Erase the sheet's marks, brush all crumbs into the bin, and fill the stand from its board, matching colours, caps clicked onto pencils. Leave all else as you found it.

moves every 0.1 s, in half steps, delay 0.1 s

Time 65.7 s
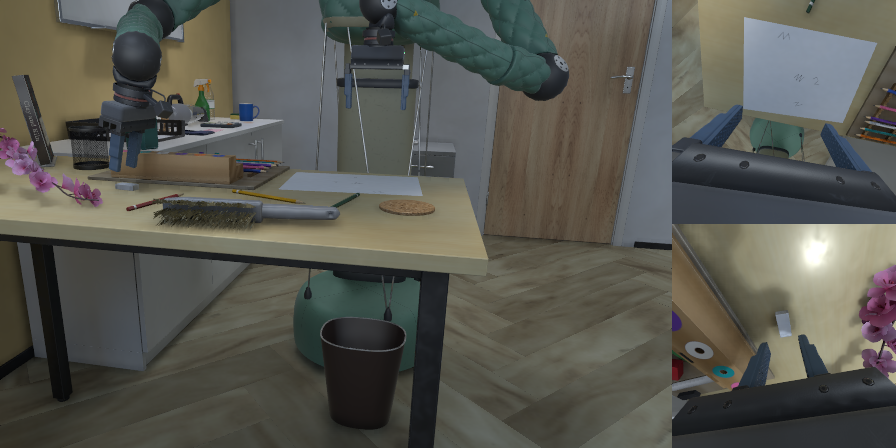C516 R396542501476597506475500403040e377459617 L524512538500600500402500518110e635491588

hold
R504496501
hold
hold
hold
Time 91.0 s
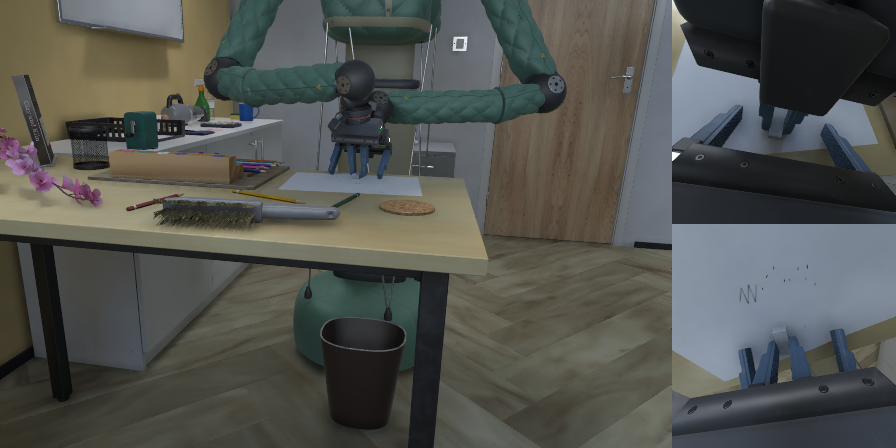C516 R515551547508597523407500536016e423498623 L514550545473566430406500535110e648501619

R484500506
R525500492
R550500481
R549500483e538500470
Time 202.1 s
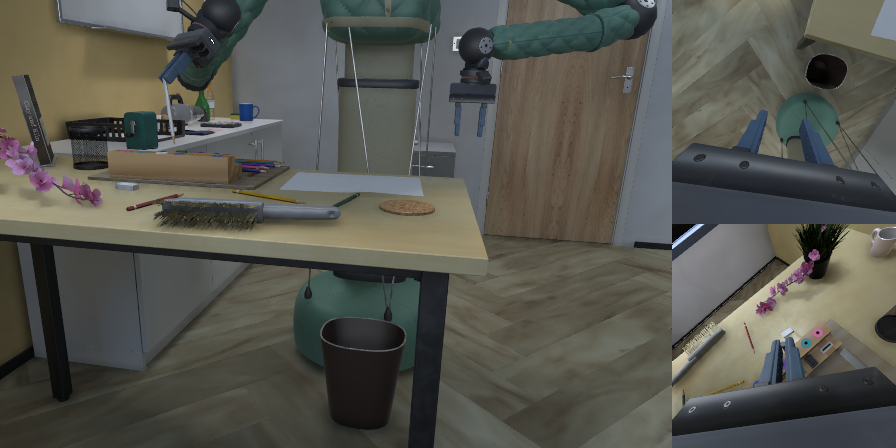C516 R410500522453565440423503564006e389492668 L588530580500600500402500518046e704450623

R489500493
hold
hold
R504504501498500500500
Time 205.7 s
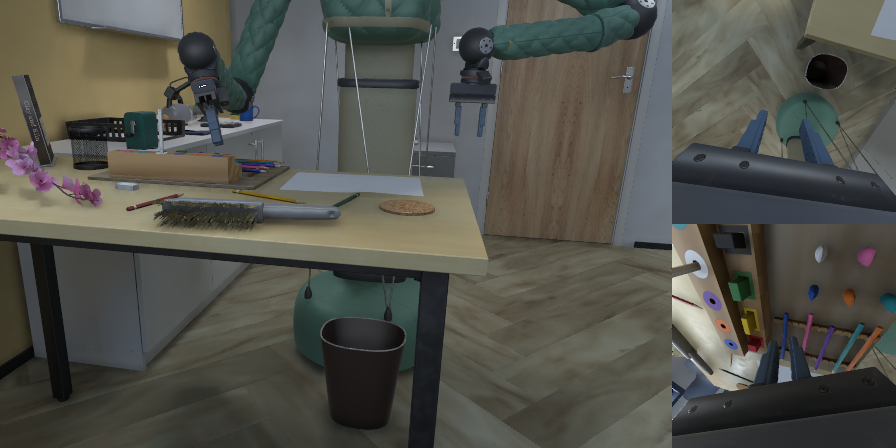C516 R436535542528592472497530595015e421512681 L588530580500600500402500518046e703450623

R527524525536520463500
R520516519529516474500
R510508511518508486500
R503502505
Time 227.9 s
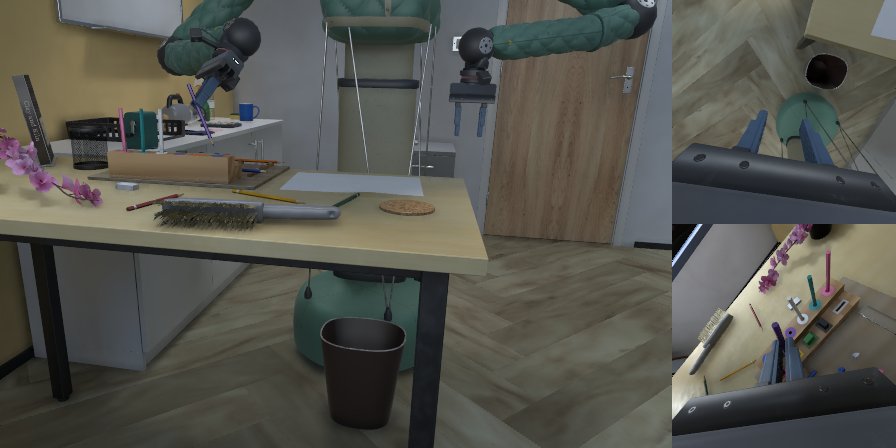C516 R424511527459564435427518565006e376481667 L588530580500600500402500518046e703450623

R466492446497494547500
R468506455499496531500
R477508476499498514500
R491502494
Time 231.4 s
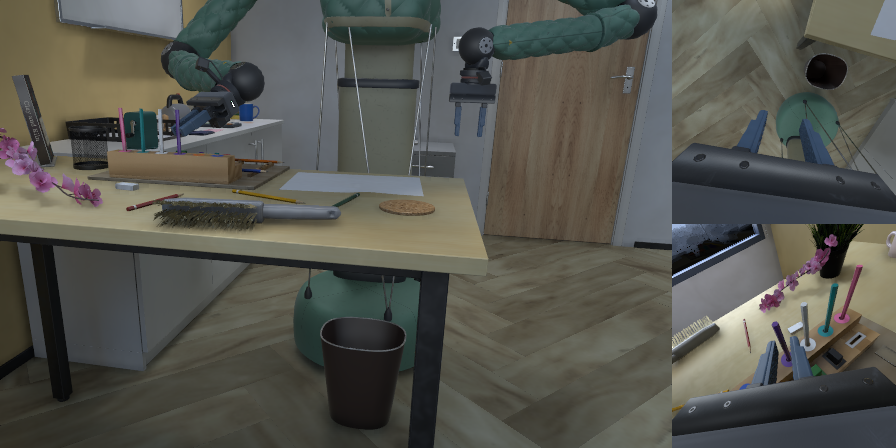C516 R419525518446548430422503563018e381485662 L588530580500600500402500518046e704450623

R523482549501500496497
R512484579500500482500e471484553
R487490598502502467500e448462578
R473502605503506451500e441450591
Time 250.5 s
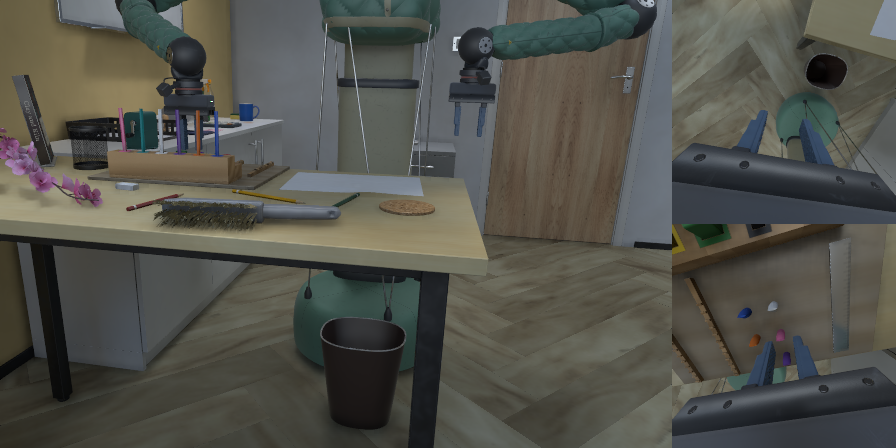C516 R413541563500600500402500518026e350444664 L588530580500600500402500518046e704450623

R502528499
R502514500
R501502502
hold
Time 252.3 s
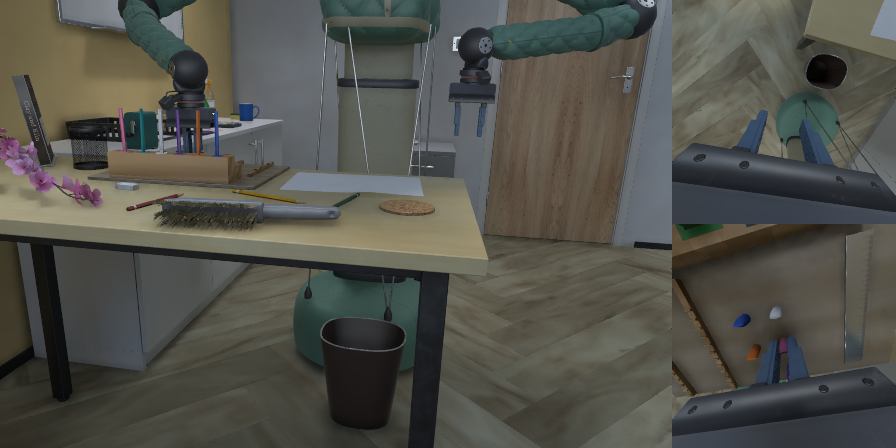C516 R414548562500600500402500518012e352448663 L588530580500600500402500518046e704450623

R482426481481500504500
R467426465464500506500e475454527
R455430456455500508500e473450535
R455438454451500509500
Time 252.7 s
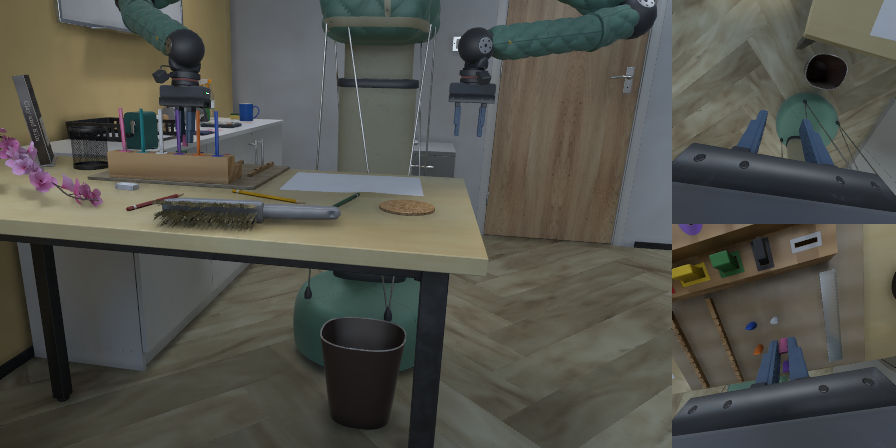C516 R408533556496598480402500518012e347438669 L588530580500600500402500518046e704450623

R454440452451500509500
R454442452451500509500
R454440452451500509500
R455442454451500509500
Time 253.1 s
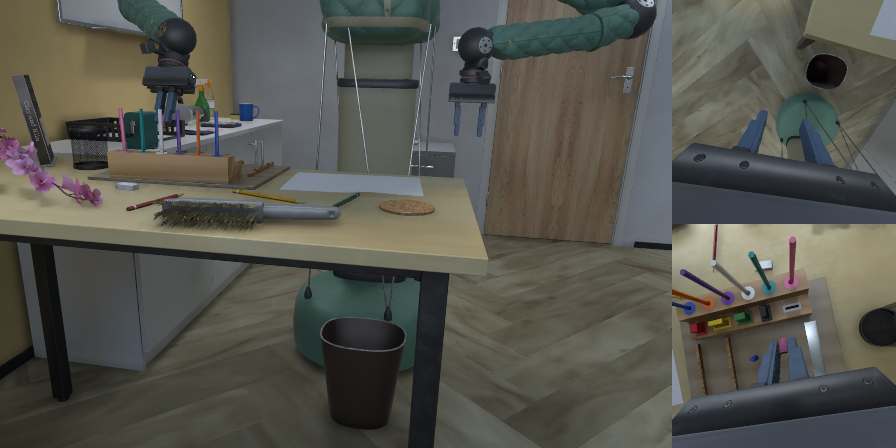C516 R399521546491585448402500518012e343431677 L588530580500600500402500518046e704450623

R453438446451498509500
R455442440455498508500
R466460436470500505500
R482482440485502503500
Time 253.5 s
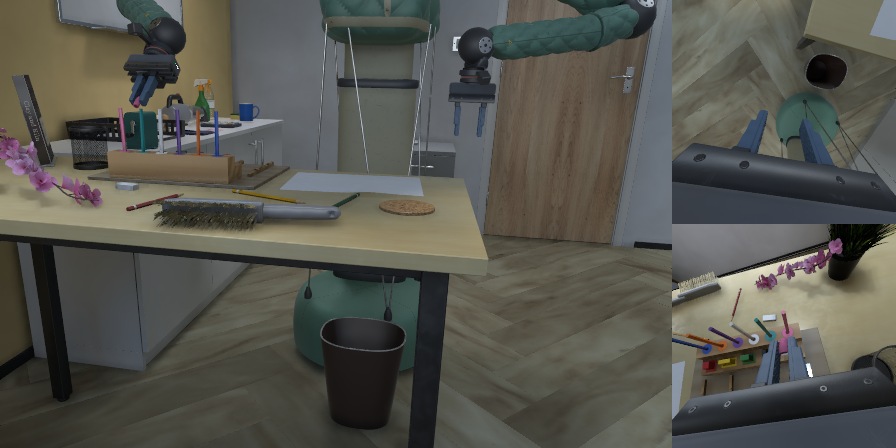C516 R390511534487566426401500517012e343431681 L588530580500600500402500518046e703450623

R493492461
R499496485
hold
hold
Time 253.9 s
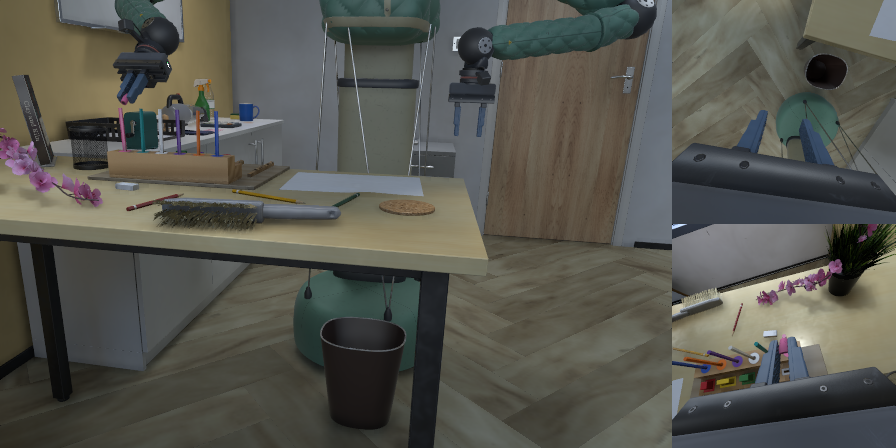C516 R389510529487564425402500518012e344434678 L587530580500600500402500518046e703450623

hold
hold
R500506500
R500512498
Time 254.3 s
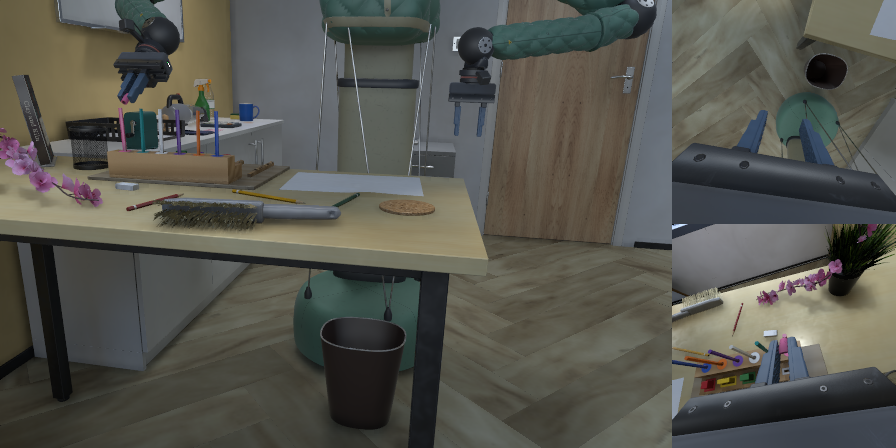C516 R389510529487564425402500518012e344434678 L588530580500600500402500518046e703450623

R500510498
R501502496
R499498494e501502486
R498498489
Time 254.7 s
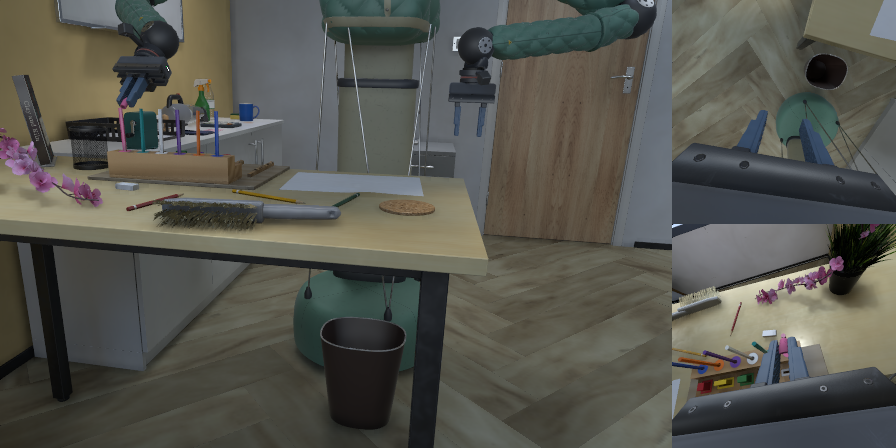C516 R389512528487564425402500518012e345435678 L587530580500600500402500518046e703450623

R497496485
R497498485
R497496485
R497496487502500500500
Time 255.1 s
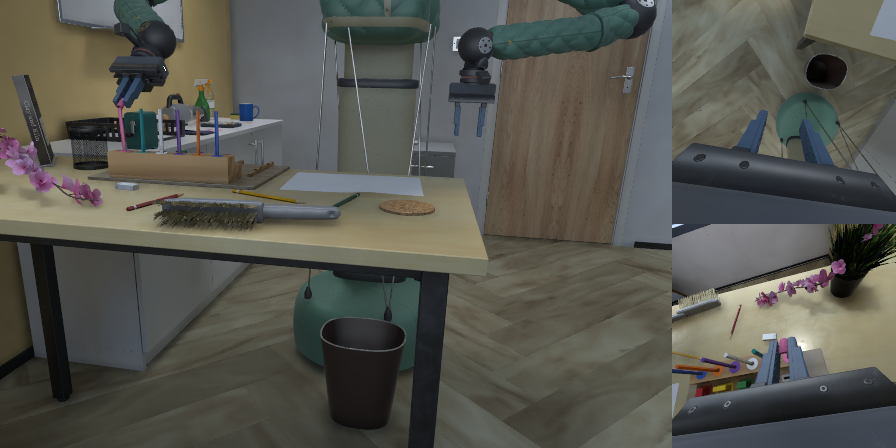C516 R388512525487564425402500518012e345436675 L588530580500600500402500518046e703450623

R498496491515500497500
R499496496530500495500
R501494496539500493500
R503496497541500493500
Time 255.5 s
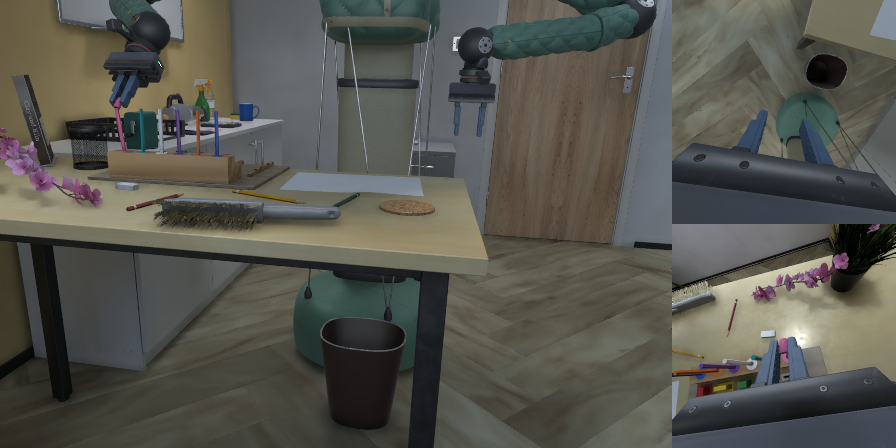C516 R387512523489577437402500518012e345433668 L587530580500600500402500518046e703450623

R503496497541500493500
R503496497541500493500
R503494497541500493500
R503496497541500493500
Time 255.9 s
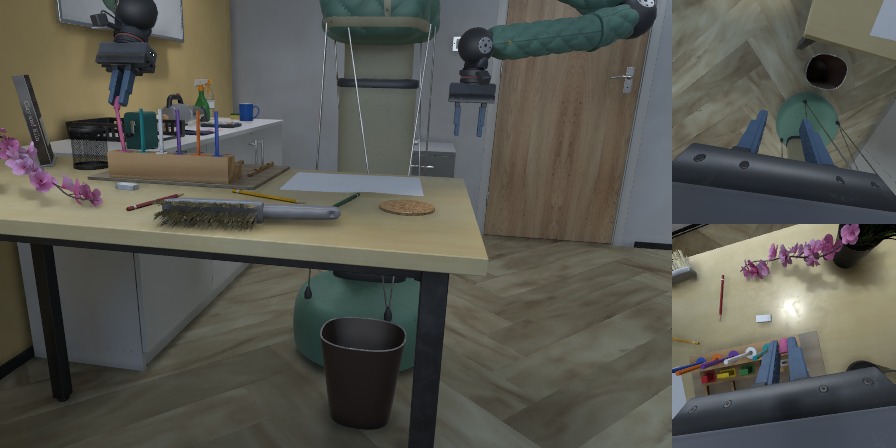C516 R387512522492590458402500518012e345433661 L588530580500600500402500518046e703450623

R503496497541500493500
R503496497541500493500
R503496497541500493500
R503498497536500494500e525508430
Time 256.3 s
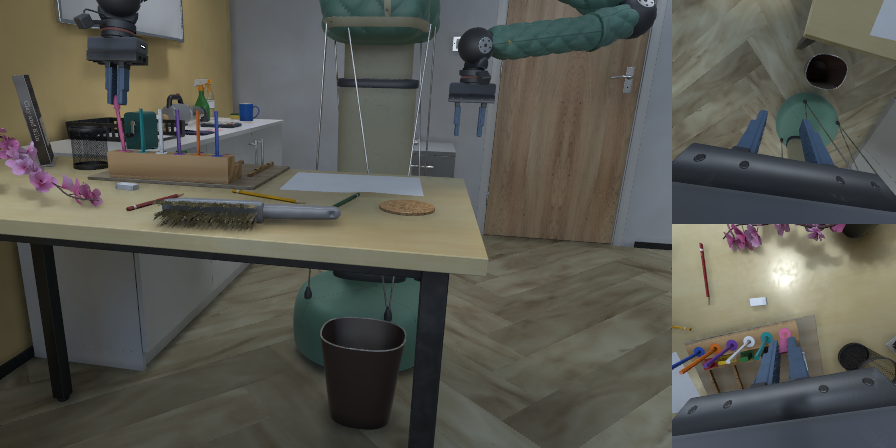C516 R388512521498599485402500517012e349434649 L588530580500600500402500518046e704450623

R502502500
R502504507502500500500
R502504509
hold
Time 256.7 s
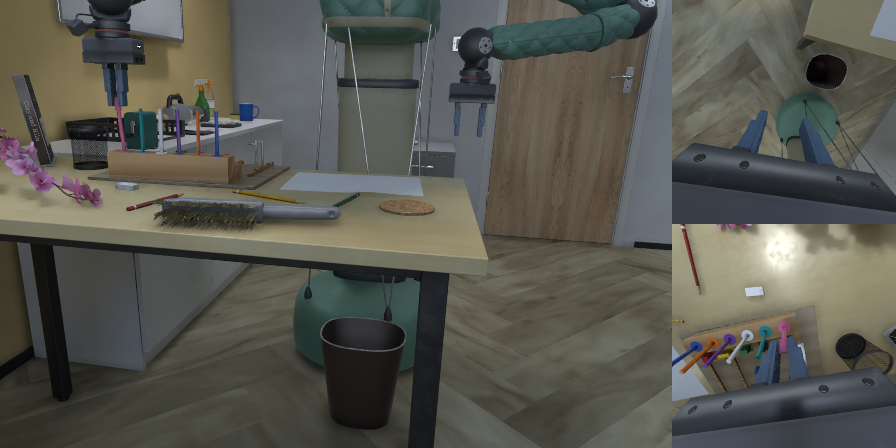C516 R388513521499600496401500517012e351435642 L588530580500600500402500518046e704450623

hold
hold
hold
hold
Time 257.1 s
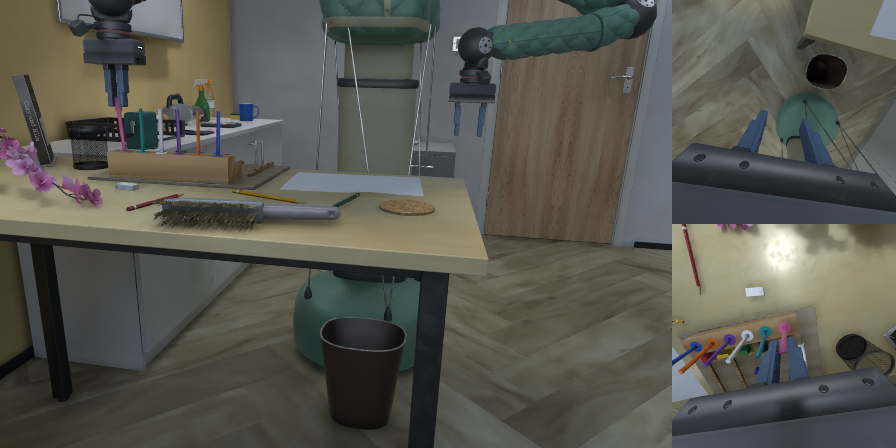C516 R388513521499600496401500517012e351435642 L588530580500600500402500518046e704450623

hold
R502500507502500499500
R504504509506500499500
R504512509506500499500
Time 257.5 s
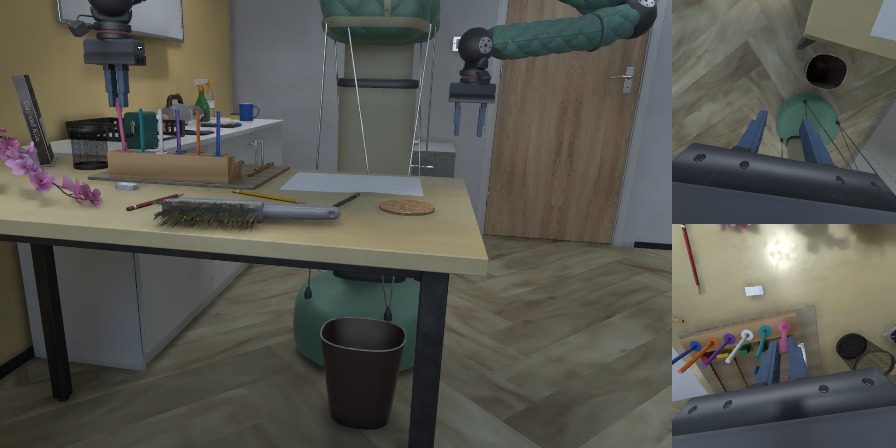C516 R388514522500600498401500517012e351435642 L588530580500600500402500518046e704450623

R502516507
R502520507
R502526507
R501528504
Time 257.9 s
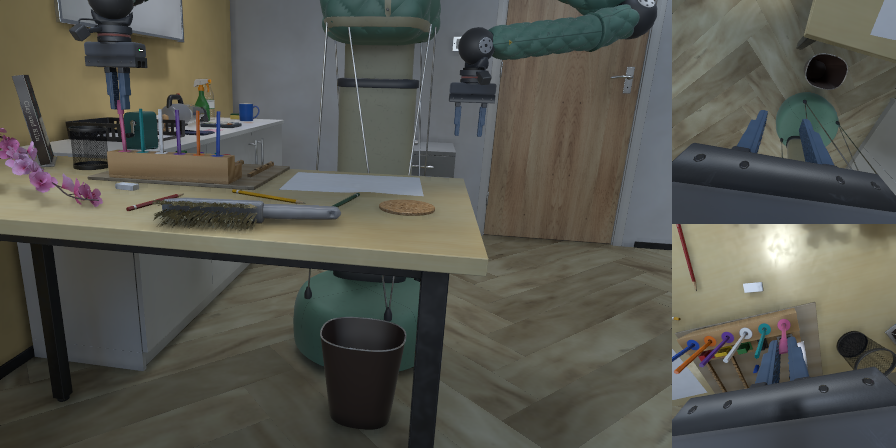C516 R389515523500600499402500517012e352436642 L588530581500600500402500518046e704450623

R499530504
hold
R499528506
R501512506
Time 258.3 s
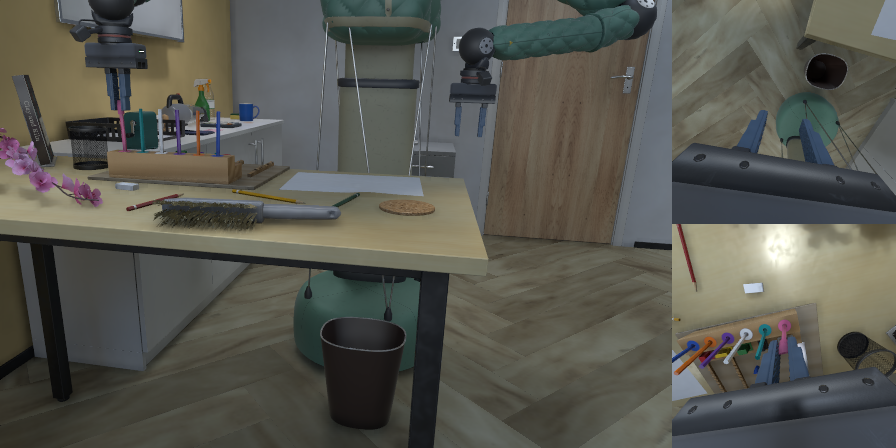C516 R389515522500600499402500517012e352436641 L588530580500600500402500518046e703450623

R500498508
R500488510496500501500
R501480515491500502500
R503466513
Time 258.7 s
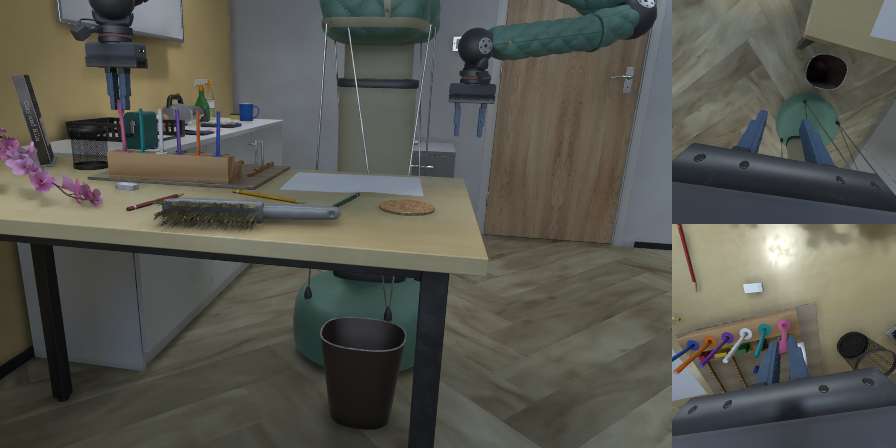C516 R389514523499600496402500517012e350435644 L587530580500600500402500518046e704450623

R502456509
R503460505
R501470502
R501484502
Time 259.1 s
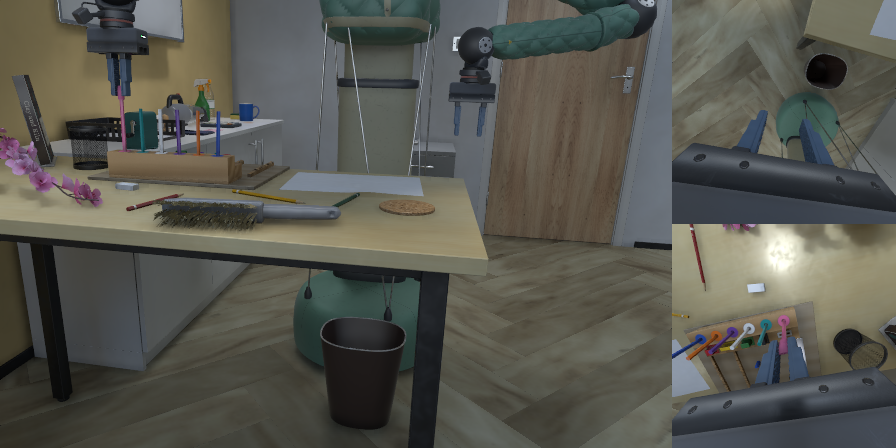C516 R389507524499600495401500517012e349432645 L588530581500600500402500518046e704450623

hold
hold
hold
R501514502
R500532500
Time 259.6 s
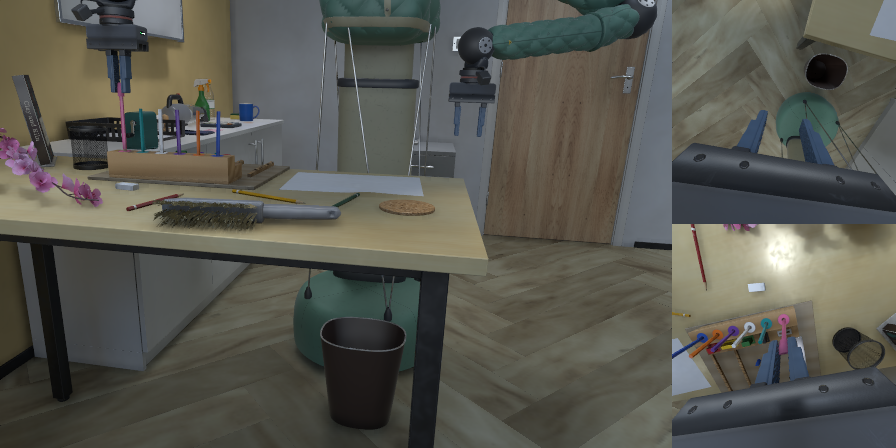C516 R389506524499600495401500517012e349433645 L588530580500600500402500518046e704450623

R502540500
R502534500500500500511
R502518500
hold
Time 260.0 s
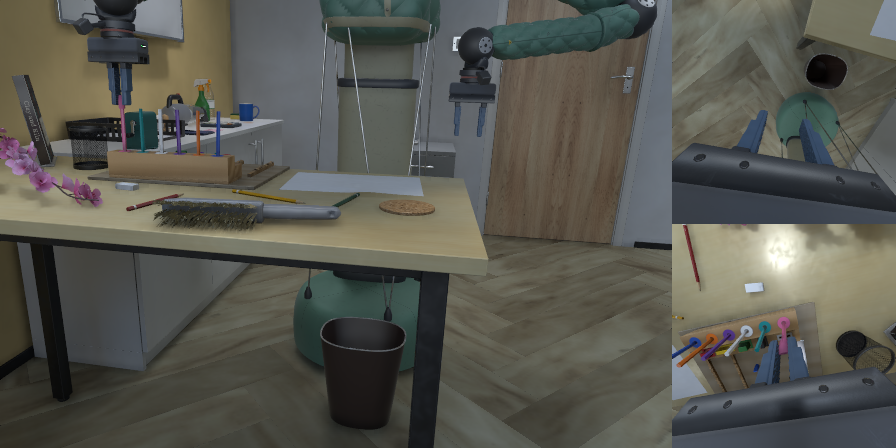C516 R389513524499600495402500517012e350435645 L588530580500600500402500518046e704450623

hold
hold
hold
hold
R506490526
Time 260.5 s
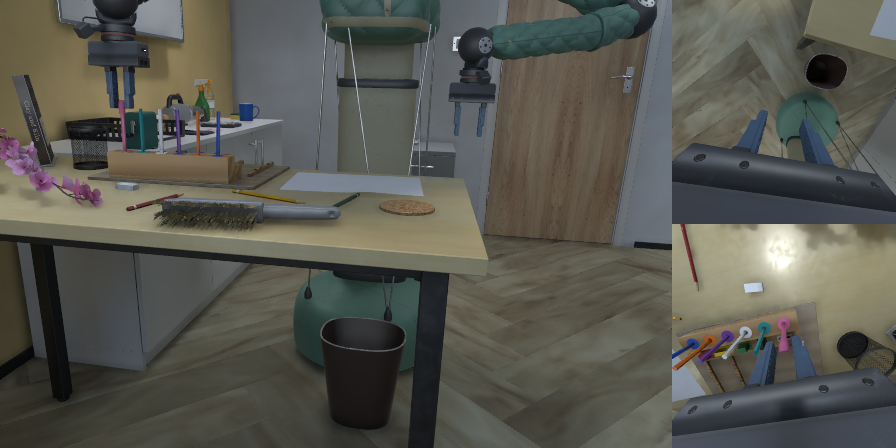C516 R389514524499600495401500517023e350436645 L588530580500600500402500518046e704450623

R514484555500500500503
R527492583e481482545
R543510595e483486545
R555524596502500499500
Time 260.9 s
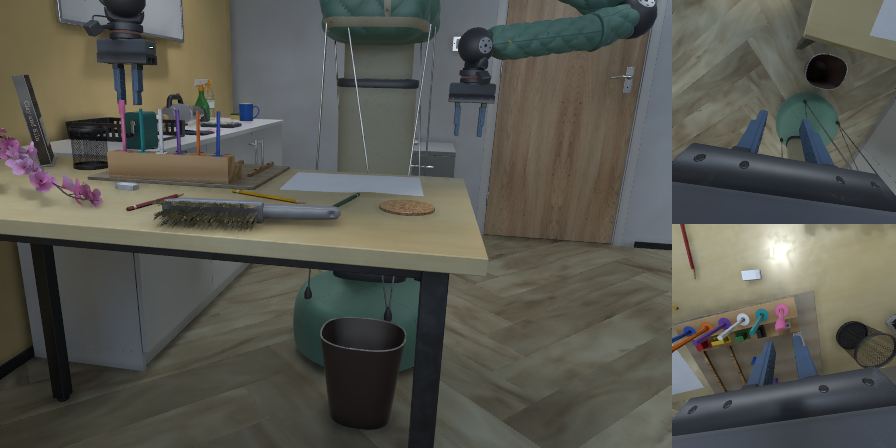C516 R392513533499600495402500517026e347433652 L588530580500600500402500518046e704450623

R560532591
R563536587
R565540588502500499500
R568542584504500499500
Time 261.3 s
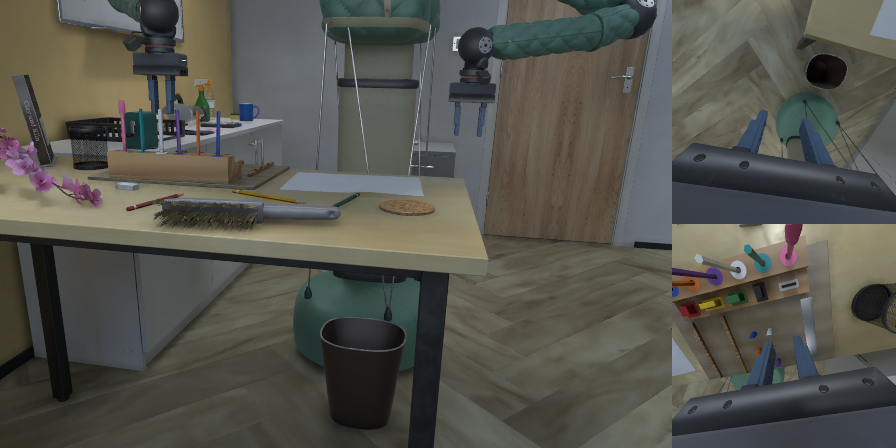C516 R405520554499600496401500517026e345432663 L588530580500600500402500518046e704450623

R572546577
R579554566504500499500
R577558556e519542488
R557558536
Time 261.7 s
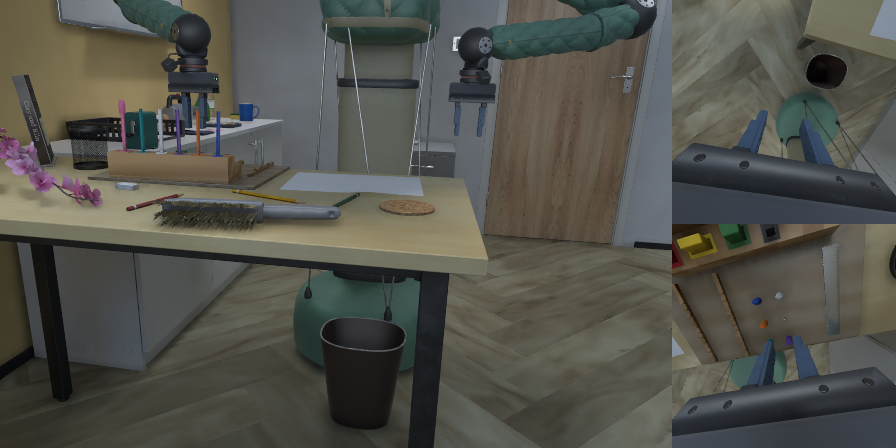C516 R420531568500600499402500517026e347439664 L588530580500600500402500518046e704450623

R536554523
R514534512
R503510505
hold
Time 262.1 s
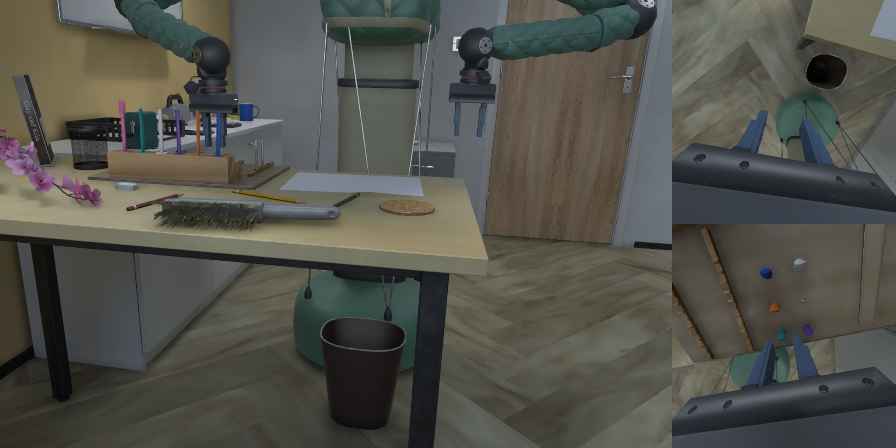C516 R426540572500600499402500517026e349443663 L588530580500600500402500518046e704450623

hold
R502516499
R505536497
R504540499
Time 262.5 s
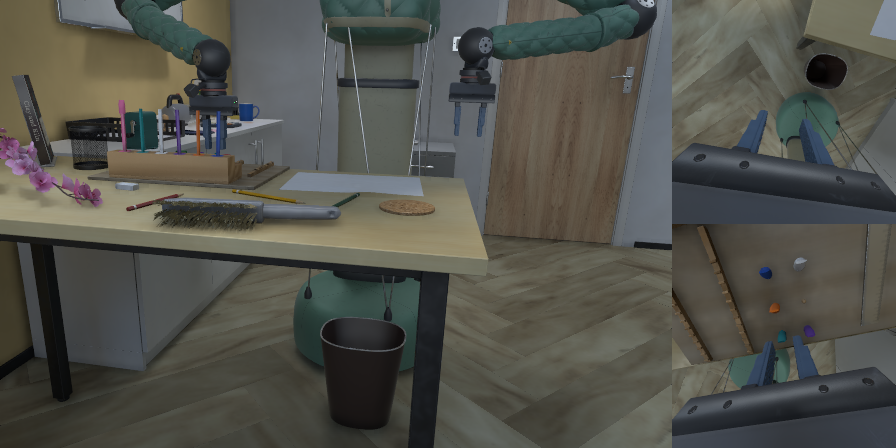C516 R427544572500600499402500517026e350445663 L588530580500600500402500518046e704450623

R500528500
R500516502
hold
hold
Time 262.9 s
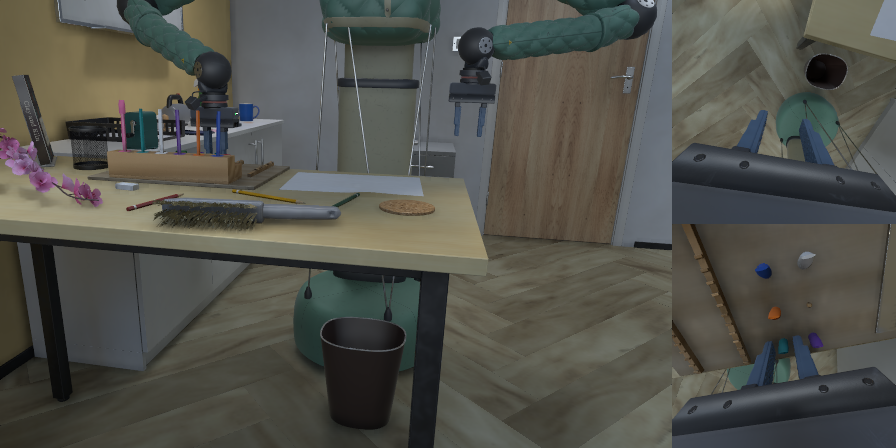C516 R427548572500600499402500517026e351447662 L588530580500600500402500518046e704450623

R501496502500500500474
hold
hold
R500498502
hold
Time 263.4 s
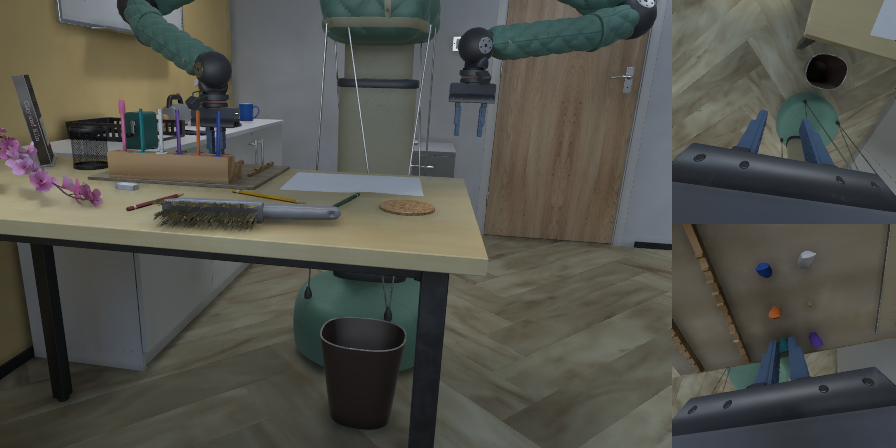C516 R427548572500600499402500517012e351447662 L588530580500600500402500518046e704450623

hold
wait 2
R500472500
R495446495496500501500
R480428473481500504500
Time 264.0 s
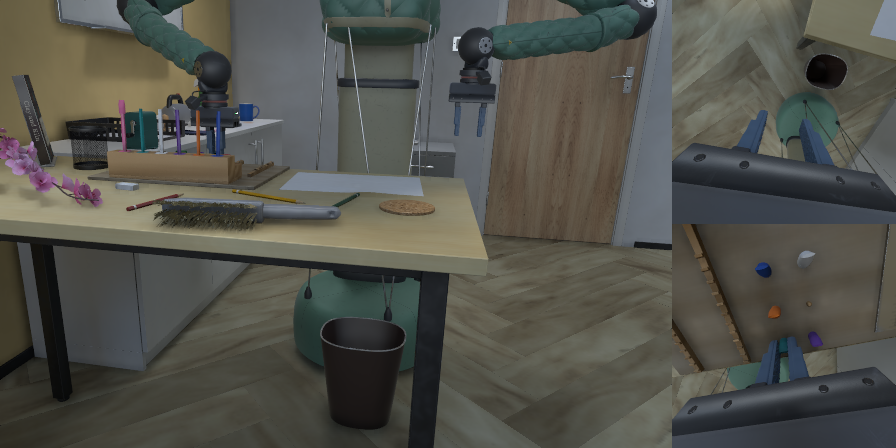C516 R426545572500600499402500517012e350445663 L588530580500600500402500518046e704450623

R465428450466500506500
R454432435457500508500
R451438431453500509500
R451440431451500509500e486470523
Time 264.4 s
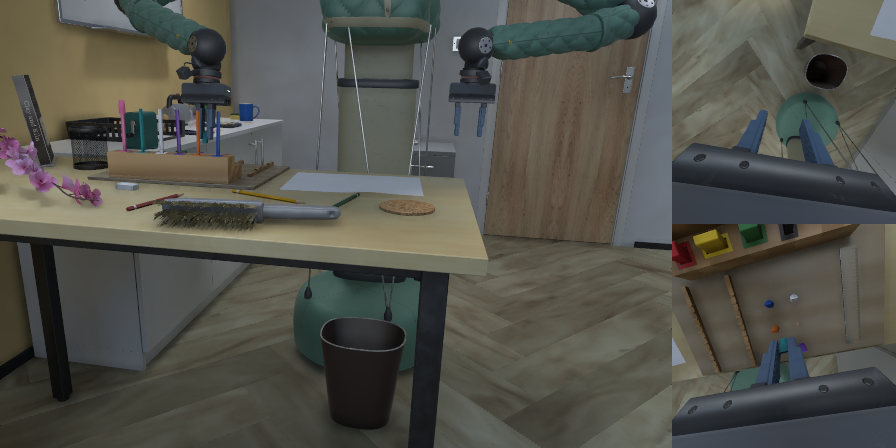C516 R419531561496597476402500517012e346437668 L588530580500600500402500518046e704450623

R447438428449500508500e486470525
R449438428449500508500e490480524
R449440430449500508500e495490521
R452440427451500509500
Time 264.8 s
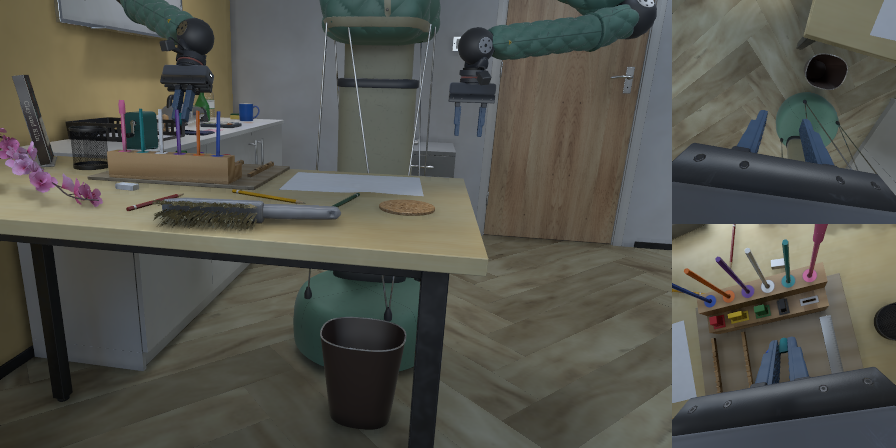C516 R409519546490582444402500517012e344432674 L588530580500600500402500518046e703450623

R453444423455500508500
R467462424470500505500
R479482433
R491494461
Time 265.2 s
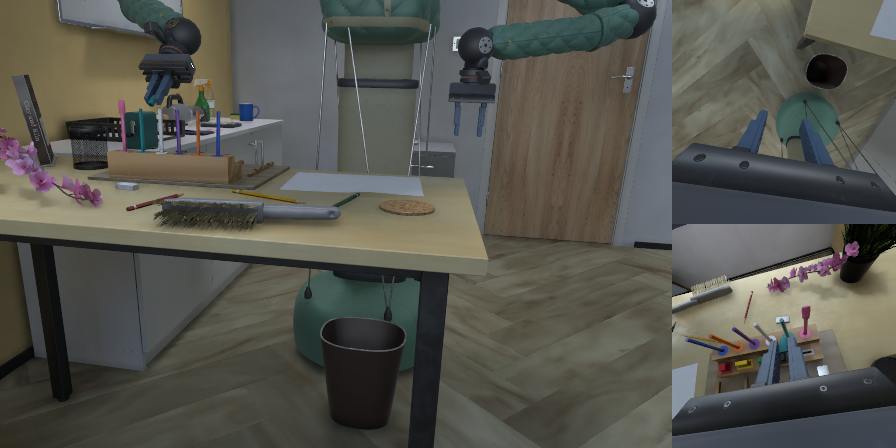C516 R400510531487565425401500517012e345435673 L588530580500600500402500518046e703450623

R497496485
hold
R501496504498500500500
hold
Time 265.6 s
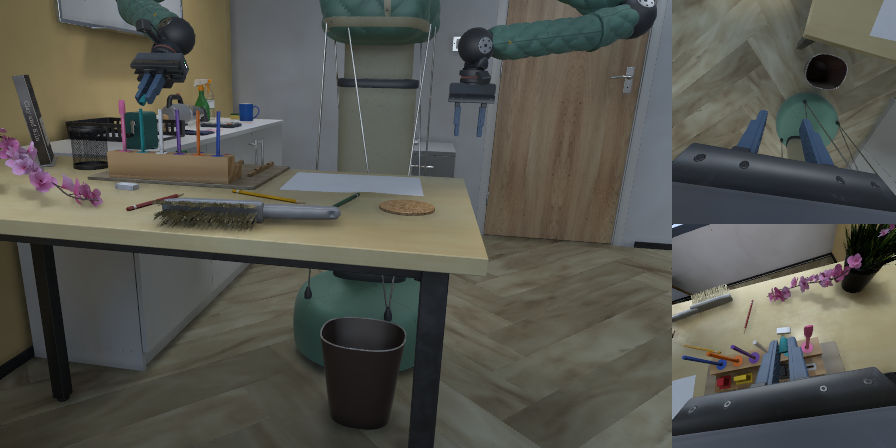C516 R399510527487565425402500517012e345435672 L588530580500600500402500518046e704450623

hold
R505504497
R505510495
R503510495
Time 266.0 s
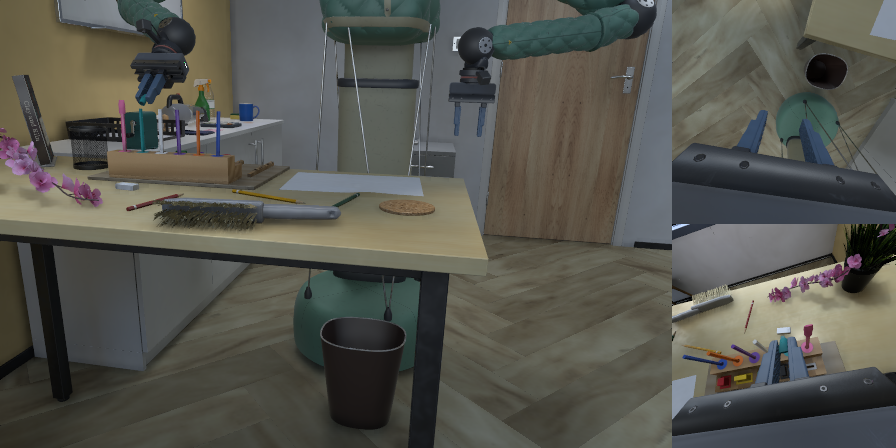C516 R399510527487564424402501517012e345436672 L588530580500600500402500518046e703450623

R501504496
R500498492
R499496487
R497496485
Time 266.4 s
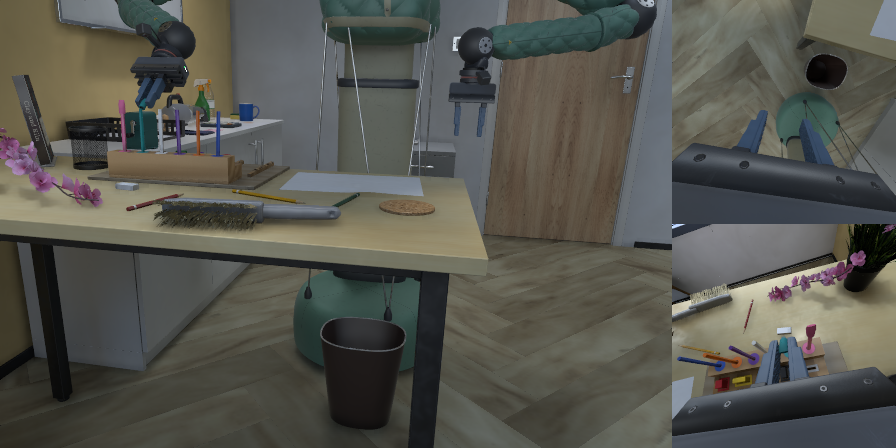C516 R399512526487564424402500517012e346437671 L588530580500600500402500518046e704450623

R497498485
R496498485
R497496487502500500500e503502478
R498496491515500497500e500488465
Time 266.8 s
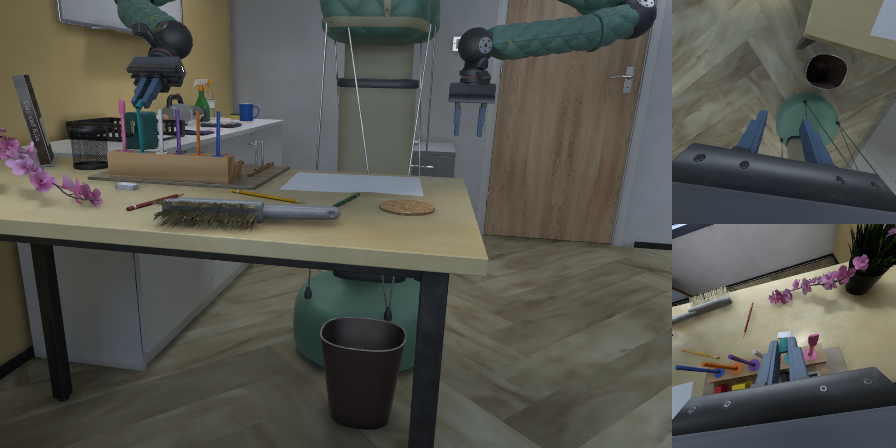C516 R398512521487564425402500517012e347439668 L588530580500600500402500518046e704450623

R499496496530500495500
R501496496541500493500
R502496499541500493500
R502496499541500493500
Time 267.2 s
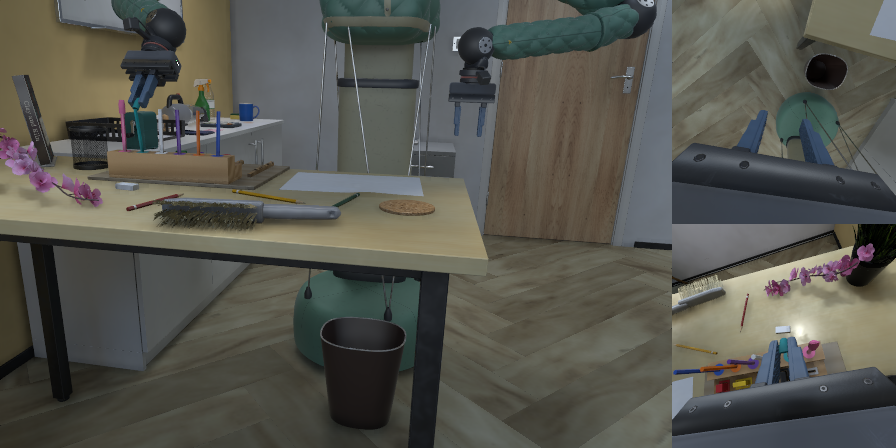C516 R398512520490579440402500518012e346434659 L588530580500600500402500518046e703450623

R500496498541500493500
R500496498543500494500
R502496499543500494500
R503496497541500493500
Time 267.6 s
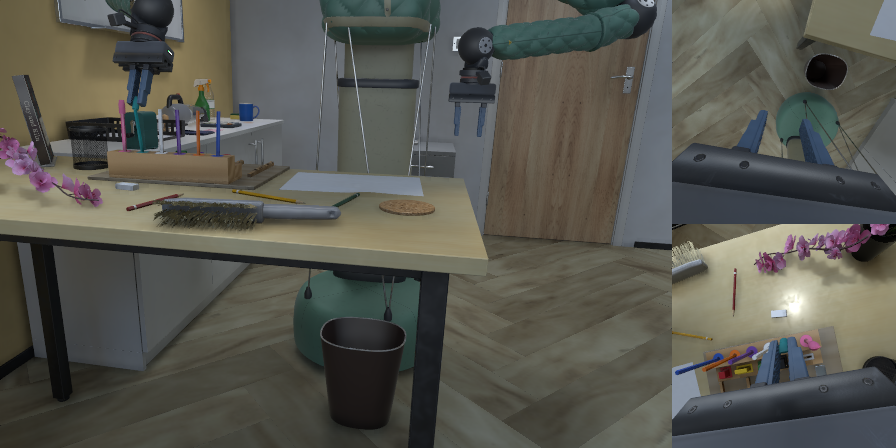C516 R398512519494593464402500517012e348433649 L588530580500600500402500518046e704450623

R503496497541500493500
R500498498541500493500
R500498498536500494500
R501502502
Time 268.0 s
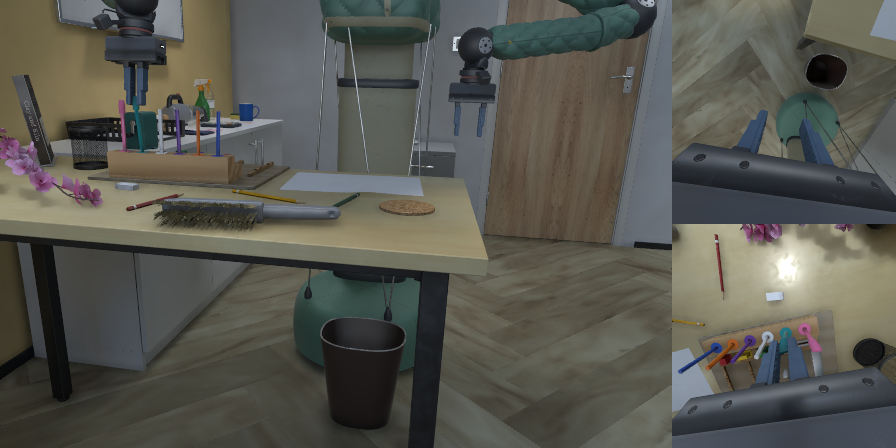C516 R398512519499600492402500517012e353435637 L588530580500600500402500518046e704450623

R502504507502500500500
R502504509
hold
hold
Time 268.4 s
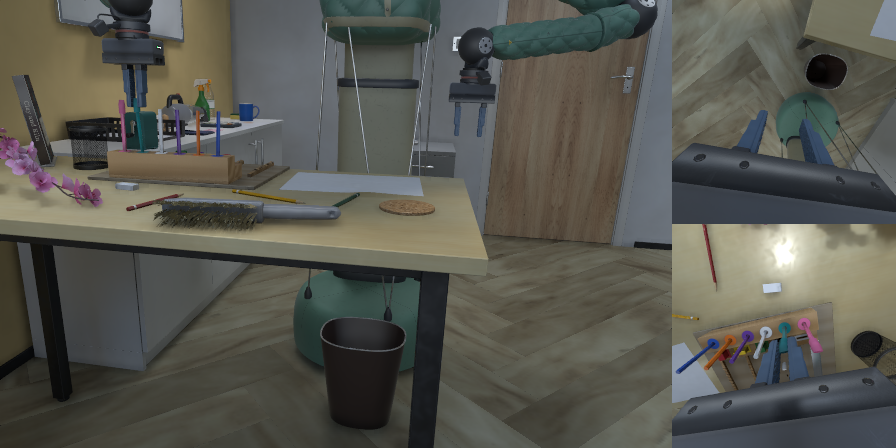C516 R399513519499600496402500517012e353435637 L588530580500600500402500518046e704450623

hold
hold
hold
R502502507504500499500
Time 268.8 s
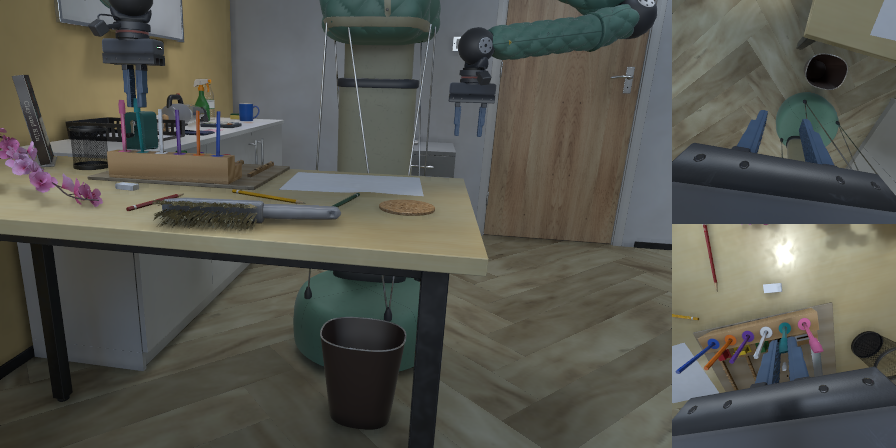C516 R399513519499600496402500517012e353435637 L588530580500600500402500518046e704450623

R502506511506500499500
R502512511506500499500
R502514509e507506487
R502520507e507506489
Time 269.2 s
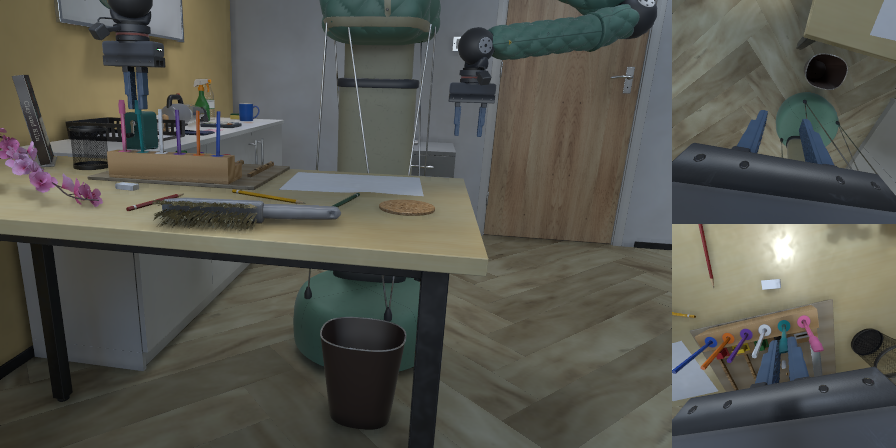C516 R399514520500600500402500517012e353436636 L588530580500600500402500518046e704450623

R501526506
R499530506
R499532506
R499532506
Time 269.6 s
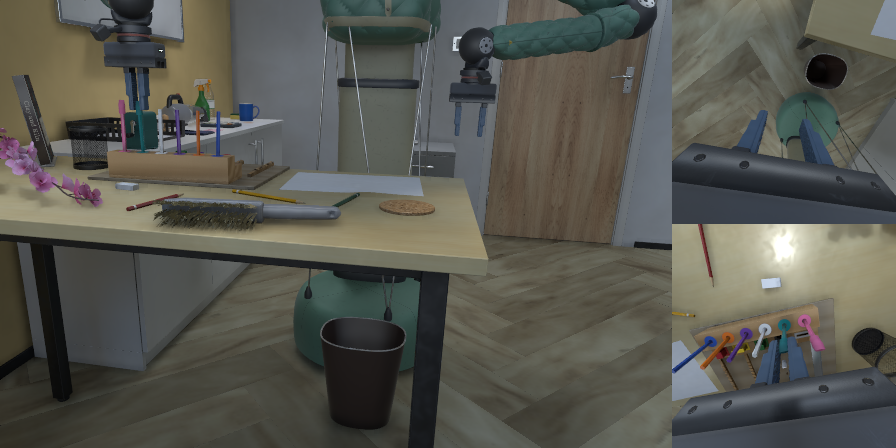C516 R399515520500600499402500517012e353435636 L588530581500600500402500518046e703450623

R499528506
R499512506
R500496508
R500488510496500501500
